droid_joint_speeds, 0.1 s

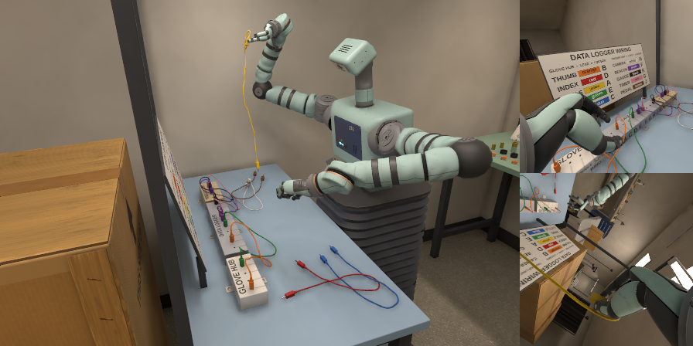R joints 93 62 9 110 122 -119 -9, 395 -232 1476, 98 0 -21, 1 100 7, 0, tips 14 32 104, 13 50 105, 6 38 53. L joints 38 102 -38 124 136 -23 11, 442 242 1059, 0 -64 -77, -95 25 -21, 17, tips 13 -19 104, 12 -60 105, 5 -36 63. Torso joints 249. Base. Camera 771 1085 1535, -26 -88 -40, -95 30 -5

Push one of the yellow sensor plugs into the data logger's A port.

[0.00, 0.00, 0.00, 0.00, 0.00, 0.00, 0.00, 1.00, 0.000, 0.000, 0.000, 0.000, 0.000, 0.000, 0.000, 0.000, 0.000, 0.00, 0.00, 0.00, 0.00, 0.00, 0.00, 0.00, 0.79, 0.000, 0.000, 0.000, 0.000, 0.000, 0.000, 0.000, 0.000, 0.000, 0.000, 0.000, 0.000, 0.00]
